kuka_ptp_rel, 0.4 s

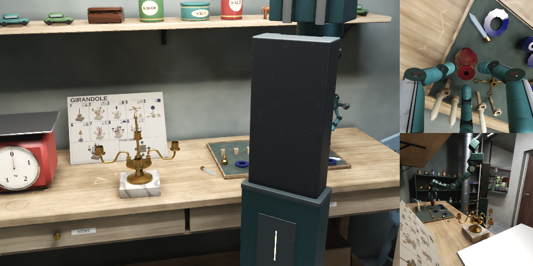R joints -18 40 69 -36 -90 -120, 606 105 130, 0 0 -100, -67 74 0, 45, tips 0 -31 153, 26 15 152, -26 15 152. Torso joints 775. Base. Camera -1200 -399 761, 79 51 -34, 53 -85 -1

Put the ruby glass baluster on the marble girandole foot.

PTP_REL {A1 0.01, A2 -0.48, A3 -2.33, A4 -0.06, A5 2.29, A6 1.64}
GRIP(44.3)
